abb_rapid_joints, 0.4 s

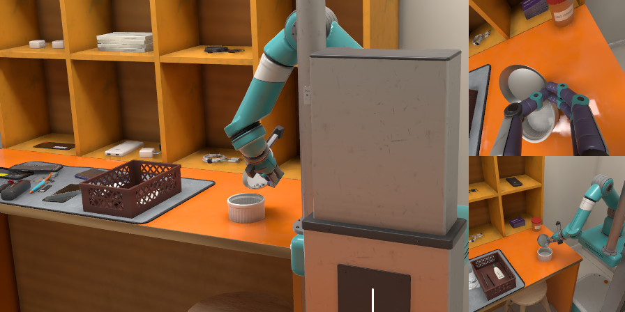R joints -92 39 112 -88 58 -120, 211 397 95, 72 13 -68, -11 -95 -30, 0, tips 0 -3 120, 10 6 123, -10 6 123. Torso joints 504. Camera -1358 -390 635, 84 47 -26, 48 -88 -5
MoveAbsJ [-91.9,39.2,112.4,-87.8,57.6,-119.6], vmax, fine, tool0;
g_MoveTo 0.0;
Set_thumb [0.0,-2.6,119.7];
Set_index [9.7,5.8,122.7];
Set_middle [-9.7,5.9,122.8];
Set_torso [504.2];

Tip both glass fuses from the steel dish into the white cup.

MoveAbsJ [-93.1,40.8,110.5,-87.5,61.7,-122.1], vmax, fine, tool0;
Set_thumb [0.0,21.6,102.9];
Set_index [9.7,-20.6,105.2];
Set_middle [-9.7,-20.5,105.3];
